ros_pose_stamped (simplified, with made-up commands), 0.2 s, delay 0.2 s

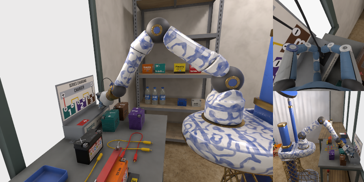R 668 -265 101, 60 -64 -48, -60 4 -80, 6, tips 0 -11 130, 10 10 131, -9 -3 130. Base. Camera 392 566 393, 5 -97 -26, -100 -5 -4
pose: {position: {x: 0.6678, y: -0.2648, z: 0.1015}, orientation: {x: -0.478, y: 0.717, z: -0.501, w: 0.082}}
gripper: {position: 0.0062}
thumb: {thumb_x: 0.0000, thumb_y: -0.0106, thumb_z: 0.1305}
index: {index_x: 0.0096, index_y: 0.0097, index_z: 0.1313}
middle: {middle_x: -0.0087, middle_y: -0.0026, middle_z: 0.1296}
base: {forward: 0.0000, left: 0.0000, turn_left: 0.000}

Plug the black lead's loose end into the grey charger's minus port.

pose: {position: {x: 0.6625, y: -0.2506, z: 0.1036}, orientation: {x: -0.546, y: 0.692, z: -0.471, w: 0.038}}
gripper: {position: 0.0000}
thumb: {thumb_x: 0.0000, thumb_y: -0.0023, thumb_z: 0.1249}
index: {index_x: -0.0033, index_y: -0.0034, index_z: 0.1203}
middle: {middle_x: 0.0043, middle_y: -0.0019, middle_z: 0.1211}
base: {forward: -0.0001, left: 0.0000, turn_left: 0.000}
